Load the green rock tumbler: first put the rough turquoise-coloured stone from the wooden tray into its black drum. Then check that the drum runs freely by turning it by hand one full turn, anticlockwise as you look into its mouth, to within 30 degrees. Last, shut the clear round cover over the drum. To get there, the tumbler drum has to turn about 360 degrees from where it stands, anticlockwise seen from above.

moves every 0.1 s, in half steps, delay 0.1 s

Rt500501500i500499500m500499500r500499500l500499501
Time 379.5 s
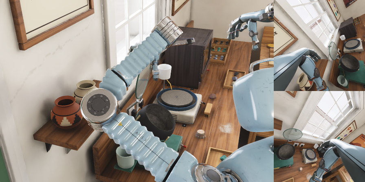C529 R600603532500600500459500591108t516523626i525655627m507655627r489656622l472656603e664610476 L508616499500600500542500409108t516477626i525345627m506345627r489344622l472344603e476607418

R501514501t500508502i500488500m500488500r500488500l501493503
R503536506500498500500t500510502l500491503
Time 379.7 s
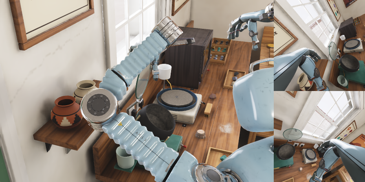C529 R600604532500600500459500591108t516525627i525652628m507652627r489653623l472654605e665611476 L508616499500600500542500409108t516477626i525345627m506345627r489344622l472344603e476607418

R504562510501496499500t500511500i500488500m500488500r500488500l500489501
R506584514501494499500i500495500m500495500r500495500l500496500
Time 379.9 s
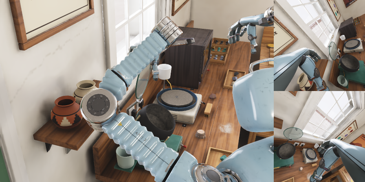C529 R601610533501600501457500590095t516532628i525643627m506643627r489644622l472646607e668614475 L508616500500600500542500409108t516477626i525345627m506345627r489344622l472344603e476607418

R506596517501494499500t500504499i500495500m500495500r500495500l500496500
R506600517501492499500
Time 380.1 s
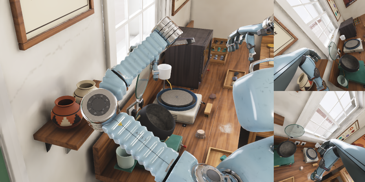C529 R601621535501600501455500589089t516535628i525640627m506641627r489641622l473644606e673618472 L508616500500600500542500409108t516477626i525345627m506345627r489344622l472344603e476607418

R506602517500492497500l500497500
R506604517500494497500t500503498i500499500m500499500
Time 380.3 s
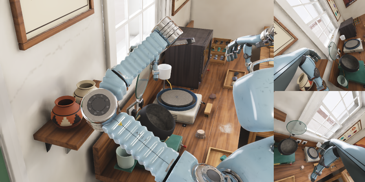C529 R602632537502600501452500588087t516535627i525639627m506639627r489639622l473642607e677621469 L508616500500600500542500409108t516477626i525345627m506345627r489344622l472344603e476607418

R506604517501494499500t500502500
R509602517503494497500t500504500
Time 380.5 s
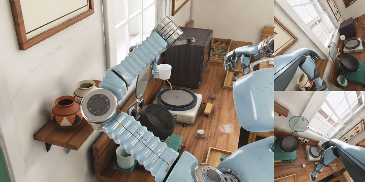C529 R603644539503600502450500587085t516537627i525638627m506638627r489639622l473641607e680623467 L508616500500600500542500409108t516477626i525345627m506345627r489344622l472344603e476607418

R507600516503494497500t500501500i500498500m500499500
R506602517501492499500t500504501i500496501m500498500
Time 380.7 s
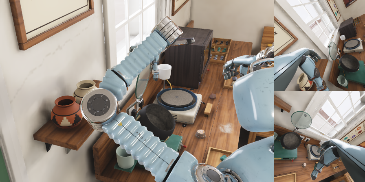C529 R604655541504600503448500585083t516539627i525638627m506638627r489639622l473641607e682625465 L508616500500600500542500409108t516477626i525345627m506345627r489344622l472344603e476607418

R504602518501492499500t500501500i500500501m500499500
R507602518501494499500t500501500i500501500m500501500
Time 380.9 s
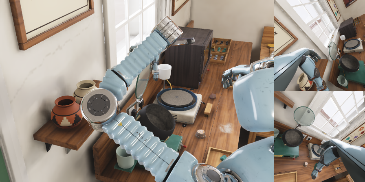C529 R604666543505600503445500584080t516540628i525636628m506637627r489639622l473641607e683628465 L508616500500600500542500409108t516477626i525345627m506345627r489344622l472344603e476607418

R507602518503494497500m500501500
R506604517503494497500
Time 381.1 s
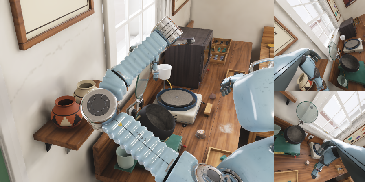C529 R605678545506600504443500582081t516540627i525637628m506638627r489639622l473641607e683632465 L508616500500600500542500409108t516477626i525345627m506345627r489344622l472344603e476607418

R506602517501494499500
R506602517501494499500
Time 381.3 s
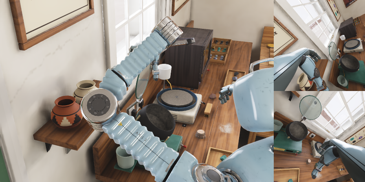C529 R606689547506600505441500581081t516540627i525637627m506638627r489639622l473641607e683637466 L508616500500600500542500409108t516477626i525345627m506345627r489344622l472344603e476607418

R506602517503494497500e490542513
R506602517503494497500e487546513
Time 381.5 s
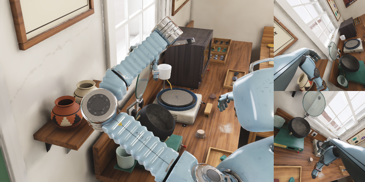C529 R606701549507600506439500579081t516540627i525637627m506638627r489639622l473641607e682642468 L508616500500600500542500409108t516477626i525345627m506345627r489344622l472344603e476607418

R506600517503494497500e486554511
R506602517503494497500e482558513
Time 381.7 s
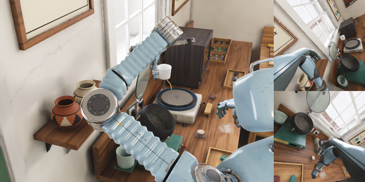C529 R607712551508599507437500578081t516540627i525637627m506638627r489639622l473641607e680647469 L508616500500600500542500409108t516477626i525345627m506345627r489344622l472344603e476607418

R507602516501494499500e480562509
R506602514501496499500e476554510
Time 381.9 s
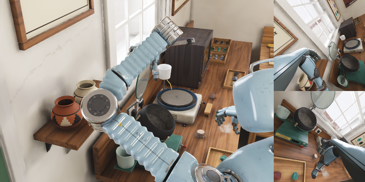C529 R608723553508599507435500576081t516540627i525637627m506638627r489639622l473641607e678654470 L508616500500600500542500409108t516477626i525345627m506345627r489344622l472344603e476607418

R504602510501498499500e470536519
R501596507501498499500e468528521
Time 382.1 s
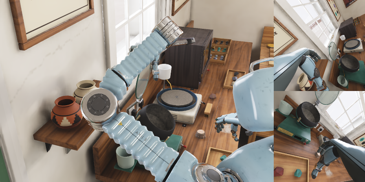C529 R608735554509599507434500576081t516540627i525637627m506638627r489639622l473641607e675658472 L508616500500600500542500409108t516477626i525345627m506345627r489344622l472344603e476607418

R501580504501498499500e470528516
R500560503e476524510
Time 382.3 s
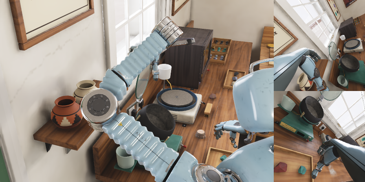C529 R608744555509599508434500575081t516540627i525637627m506638627r489639622l473641607e671661474 L508616500500600500542500409108t516477626i525345627m506345627r489344622l472344603e476607418

R500534500e484516507
R499512499e494508503
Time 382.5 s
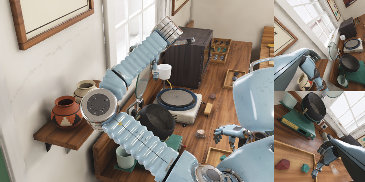C529 R608749555509599508434500575081t516540627i525637627m506638627r489639622l473641607e670663475 L508616500500600500542500409108t516477626i525345627m506345627r489344622l472344603e476607418

R500500500
hold
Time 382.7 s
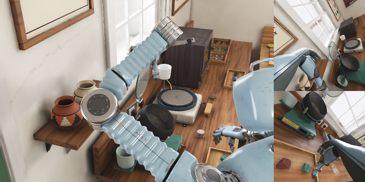C529 R608749555509599508434500575081t516540627i525637627m506638627r489639622l473641607e670663475 L508616500500600500542500409108t516477626i525345627m506345627r489344622l472344603e476607418

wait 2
R501516499t500505500i500495500m500495500r500495500l500496500
R500536497
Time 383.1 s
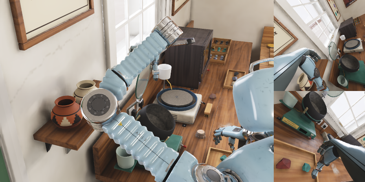C529 R608749555509599508434500575081t516540627i525637627m506638627r489639622l473641607e669664475 L508616500500600500542500409108t516477626i525345627m506345627r489344622l472344603e476607418

R500552497t500505500i500495500m500495500r500495500l500496500
R501558499t500505500i500495500m500495500r500495500l500496499
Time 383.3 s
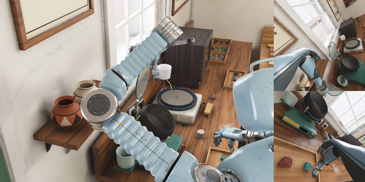C529 R608754554509599508434500575072t517545628i525633627m506634627r489635622l473637607e667668475 L508616500500600500542500409108t516477626i525345627m506345627r489344622l472344603e476607418

R500550500t500505500i500495500m500495500r500495500l500496500
R500538500t500505500i500495500m500495500r500495500l500496500
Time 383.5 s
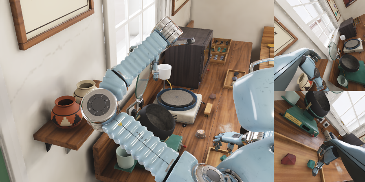C529 R609761554509599508434500575067t517548628i525630627m506631627r489632622l473635606e665671475 L508616500500600500542500409108t516477626i525345627m506345627r489344622l472344603e476607418

R499528499t499505500i500495500m500495500r500495500l500495500
R500522497t499505500i500495500m500495500r500495500
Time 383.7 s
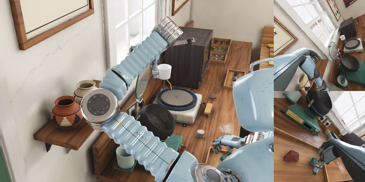C529 R609764554509599508434500575060t517551628i525628627m506628627r489629622l473632606e663673475 L508616500500600500542500409108t516477626i525345627m506345627r489344622l472344603e476607418

R500512500t500505500i500495500m500495500r500495500l500496500
Rt500505500i500495500m500495500r500495500l500495500
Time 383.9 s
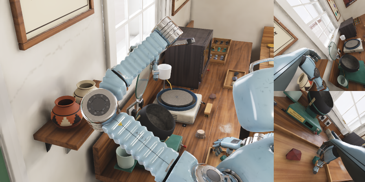C529 R608767554509599508434500575054t516554628i525624627m506625627r489626622l473629606e662674475 L508616500500600500542500409108t516477626i525345627m506345627r489344622l472344603e476607418

Rt500504500i500495500m500495500r500495500l500495500
Rt500504499i500495500m500495500r500495500l500495500
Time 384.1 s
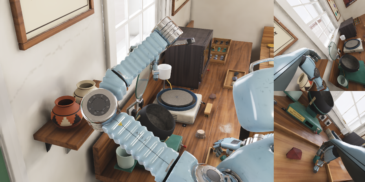C529 R609767555509599508434500575049t516557628i525621627m506622627r489623622l473626606e662674475 L508616500500600500542500409108t516477626i525345627m506345627r489344622l472344603e476607418

Rt500504499i500495500m500495500r500495500l500495500
Rt500504499i500495500m500495500r500495500l500495500
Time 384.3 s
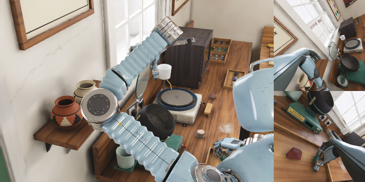C529 R608767554509599508434500575043t516559627i525618627m506619627r489620622l473623606e662674475 L508616500500600500542500409108t516477626i525345627m506345627r489344622l472344603e476607418

Rt500505499i500495500m500495500r500495500l500495500
Rt500505499i500495500m500495500r500495500l500495500
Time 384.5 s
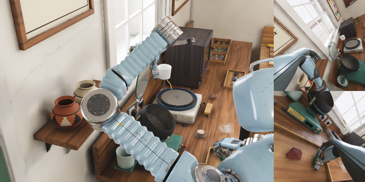C529 R608767554509599508434500575037t516562627i525615627m506616627r489617622l473620606e662674475 L508616500500600500542500409108t516477626i525345627m506345627r489344622l472344603e476607418

Rt500505499i500495500m500495500r500495500l500495500
Rt500505502i500495500m500495500r500495500l500495500
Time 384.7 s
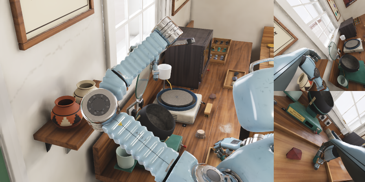C529 R608767554509599508434500575030t516566626i525612627m506613627r489614622l472617606e662674475 L508616500500600500542500409108t516477626i525345627m506345627r489344622l472344603e476607418

Rt500499500i500501500m500495500r500495500l500495500
Ri500501500m500495500r500495500l500495500
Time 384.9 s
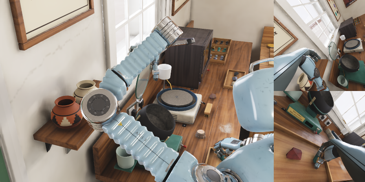C529 R608767554509599508434500575027t516568628i525612628m506610627r489611622l472614606e662674475 L508616500500600500542500409108t516477626i525345627m506345627r489344622l472344603e476607418

Rm500495500r500495500l500495500
Rt500504500m501500500
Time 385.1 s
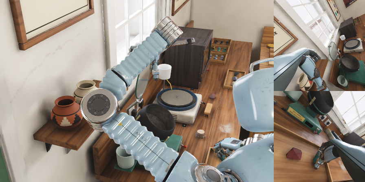C529 R608767554509599508434500575028t516565627i525613627m506607627r489608622l472611606e662674475 L508616500500600500542500409108t516477626i525345627m506345627r489344622l472344603e476607418

Rt500510499i500496499m500499499
Rt501514498i499493499m500499499
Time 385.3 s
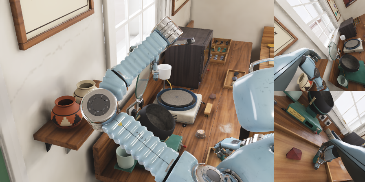C529 R609767554509599508434500575027t516567627i525613627m507607627r489605622l472608606e662674475 L508616500500600500542500409108t516477626i525345627m506345627r489344622l472344603e476607418

Ri499492499m500496499
Rt501512498i499491499m500495499
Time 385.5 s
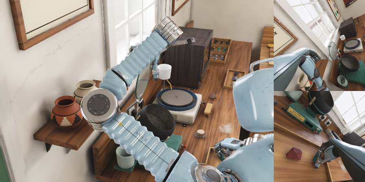C529 R609766554509599508434500575023t516570627i525612627m506608627r489605622l472608606e662674475 L508616500500600500542500409108t516477626i525345627m506345627r489344622l472344603e476607418

R499498499t501513497i499489498m500494498
R499478499t501514497m500493498
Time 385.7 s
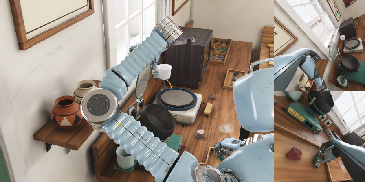C529 R608766554509599508434500575022t516571627i525612627m507608627r489605622l472608606e662674475 L508616500500600500542500409108t516477626i525345627m506345627r489344622l472344603e476607418

R497452500499500501500t501513497
R489422500499502504500t501513496 L500498497
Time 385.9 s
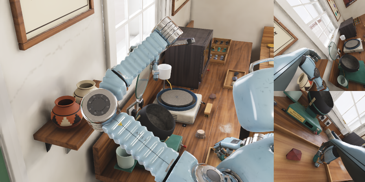C529 R608763554509599508434500575021t516572627i525611627m507608627r489605622l472608606e665671475 L508616500500600500542500409108t516477626i525345627m506345627r489344622l472344603e476607418

R477404500496504507500t501515495i498488498m499492498
R465398499494504509500t502517494i498487497
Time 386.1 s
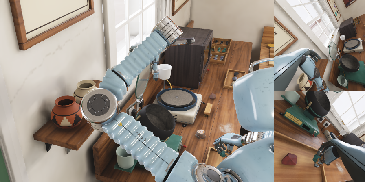C529 R606754554507599507435499576021t516572628i525611627m507608627r489605622l472608606e668666475 L508616500500600500542500409108t516477626i525345627m506345627r489344622l472344603e476607418

R453402499493504510500t502518494i498486497m500491497
R439412499492504511500i499485497m500490497r500499500l500499500
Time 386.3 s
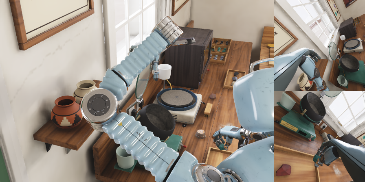C529 R602743554504600505436499577021t516573628i525612627m506608627r489605622l472608606e669660476 L508616499500600500542500409108t516477626i525345627m506345627r489344622l472344603e476607418

R426420498490506513500t502519494
R418430498489506514500
